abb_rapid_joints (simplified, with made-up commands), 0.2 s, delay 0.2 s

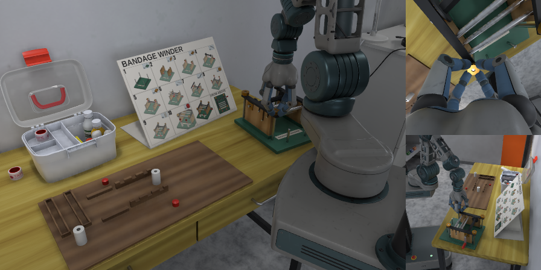R joints 56 -11 3 141 0 37 154, 328 -311 131, -1 1 -100, -95 32 1, 19, tips 0 -20 155, 20 0 156, 0 19 156, -19 0 156. Torso joints 581. Base. Camera 32 637 624, 44 -73 -52, -86 -52 0
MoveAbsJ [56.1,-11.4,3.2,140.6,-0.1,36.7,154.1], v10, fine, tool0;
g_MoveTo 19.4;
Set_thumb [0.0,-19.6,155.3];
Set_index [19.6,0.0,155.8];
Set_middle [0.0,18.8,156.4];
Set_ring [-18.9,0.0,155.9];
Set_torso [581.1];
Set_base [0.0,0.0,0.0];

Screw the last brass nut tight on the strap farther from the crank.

MoveAbsJ [54.6,-9.2,2.1,141.1,0.0,36.8,160.6], v50, fine, tool0;
g_MoveTo 4.7;
Set_thumb [0.0,-1.6,145.4];
Set_index [-9.4,0.0,137.8];
Set_middle [0.0,-11.0,136.5];
Set_ring [10.0,0.0,137.0];
Set_base [0.1,0.0,0.0];
